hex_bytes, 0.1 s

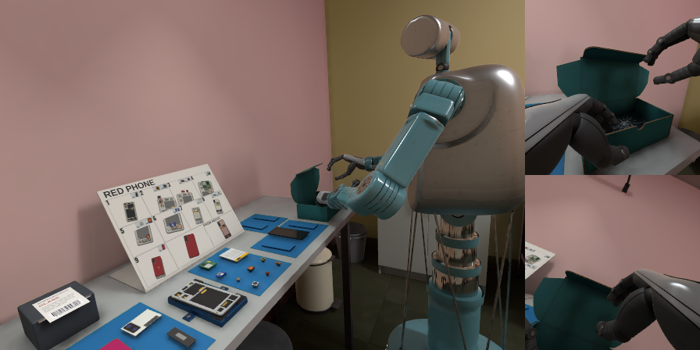R 293 259 1209, -78 60 16, -45 -73 52, 40, tips 15 19 124, 21 74 126, 4 74 126. L 254 379 1123, 36 65 67, 76 21 -61, 38, tips 15 -19 124, 23 -73 125, 4 -71 125. Base. Camera 433, -2 19 98, 100 9 0

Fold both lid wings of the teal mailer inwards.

76E8307DE84D8998A396980080080080080080080080080081B7F37978058097EE93D800800800800800800800800800800800800
